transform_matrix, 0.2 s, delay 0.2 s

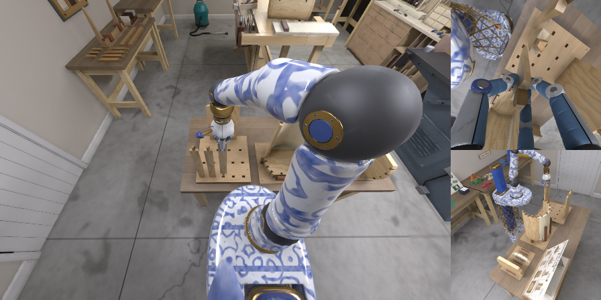R 370 163 333, -1 1 -100, 100 0 -1, 6, tips 0 -20 147, 4 3 147, -6 3 146. Base. Head 0 58. Camera 9 151 861, 53 0 -85, 0 -100 0
matrix: -0.002 1.000 -0.005 0.370 1.000 0.002 0.008 0.163 0.008 -0.005 -1.000 0.333; gripper: 0.006; thumb: 0.000 -0.020 0.147; index: 0.004 0.003 0.147; middle: -0.006 0.003 0.146
base: 0.000 0.000 0.000
head: 0.001 1.013

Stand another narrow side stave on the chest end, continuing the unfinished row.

matrix: -0.002 1.000 -0.007 0.369 1.000 0.002 0.007 0.163 0.007 -0.007 -1.000 0.342; gripper: 0.009; thumb: 0.000 -0.003 0.139; index: -0.016 -0.010 0.132; middle: 0.012 -0.007 0.133
